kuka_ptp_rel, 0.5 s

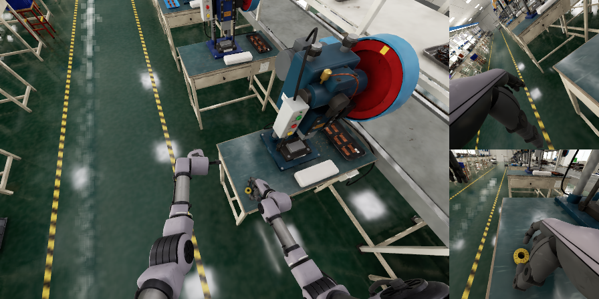R joints -12 2 88 15 -34 28, 415 -237 18, 15 47 -87, 90 -42 -7, 26, tips 16 18 108, 23 74 110, 5 44 74, -11 40 66, -27 38 60. L joints 34 -19 42 152 43 -159, 621 -43 99, 0 0 -100, -100 0 0, 96, tips 15 12 123, 26 -105 124, 5 -106 125, -16 -106 122, -40 -102 103. Torso joints 577. Camera 222 -23 923, 46 -17 -87, -35 -94 0

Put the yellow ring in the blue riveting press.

R: PTP_REL {A1 1.28, A2 -0.38, A3 -2.99, A4 0.30, A5 1.64, A6 -0.83}
R: GRIP(25.8)
